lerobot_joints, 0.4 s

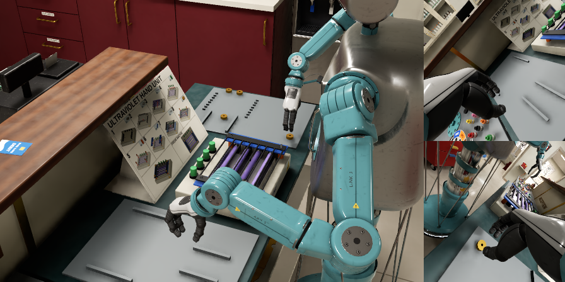R joints 78 77 -119 105 124 -36 -93, 299 -322 69, 0 0 -100, 1 100 0, 32, tips 15 23 124, 24 71 125, 7 71 125. L joints -29 52 37 124 63 -67 -2, 352 443 203, 1 0 -100, -99 17 -1, 29, tips 15 -25 124, 23 -69 125, 7 -69 125. Torso joints 359. Base. Camera -57 1240 1070, 33 -76 -56, -92 -38 -2
{"right_j1.pos": 78.1, "right_j2.pos": 76.6, "right_j3.pos": -119.0, "right_j4.pos": 105.5, "right_j5.pos": 123.8, "right_j6.pos": -35.7, "right_j7.pos": -93.3, "right_grip.pos": 34, "right_thumb_x.pos": 14.9, "right_thumb_y.pos": 23.5, "right_thumb_z.pos": 124.0, "right_index_x.pos": 23.8, "right_index_y.pos": 70.9, "right_index_z.pos": 124.9, "right_middle_x.pos": 6.7, "right_middle_y.pos": 70.8, "right_middle_z.pos": 125.4, "left_j1.pos": -28.6, "left_j2.pos": 52.1, "left_j3.pos": 36.7, "left_j4.pos": 123.9, "left_j5.pos": 63.3, "left_j6.pos": -66.7, "left_j7.pos": -1.8, "left_grip.pos": 31, "left_thumb_x.pos": 15.4, "left_thumb_y.pos": -24.8, "left_thumb_z.pos": 124.3, "left_index_x.pos": 23.5, "left_index_y.pos": -69.2, "left_index_z.pos": 125.0, "left_middle_x.pos": 6.6, "left_middle_y.pos": -69.2, "left_middle_z.pos": 125.4, "t1.pos": 358.7, "forward.pos": 0.0, "left.pos": 0.0, "turn_left.pos": 0.0}

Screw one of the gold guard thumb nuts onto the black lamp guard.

{"right_j1.pos": 71.4, "right_j2.pos": 72.2, "right_j3.pos": -117.4, "right_j4.pos": 99.6, "right_j5.pos": 128.8, "right_j6.pos": -32.5, "right_j7.pos": -100.1, "right_grip.pos": 34, "right_thumb_x.pos": 14.7, "right_thumb_y.pos": 23.2, "right_thumb_z.pos": 124.0, "right_index_x.pos": 23.8, "right_index_y.pos": 71.1, "right_index_z.pos": 125.0, "right_middle_x.pos": 6.6, "right_middle_y.pos": 71.0, "right_middle_z.pos": 124.7, "left_j1.pos": -28.6, "left_j2.pos": 52.0, "left_j3.pos": 36.8, "left_j4.pos": 124.0, "left_j5.pos": 63.2, "left_j6.pos": -66.9, "left_j7.pos": -1.7, "left_grip.pos": 31, "left_thumb_x.pos": 15.5, "left_thumb_y.pos": -24.5, "left_thumb_z.pos": 124.4, "left_index_x.pos": 23.5, "left_index_y.pos": -68.5, "left_index_z.pos": 124.9, "left_middle_x.pos": 6.6, "left_middle_y.pos": -69.2, "left_middle_z.pos": 125.5, "t1.pos": 358.7, "forward.pos": -0.1, "left.pos": 0.1, "turn_left.pos": 0.0}
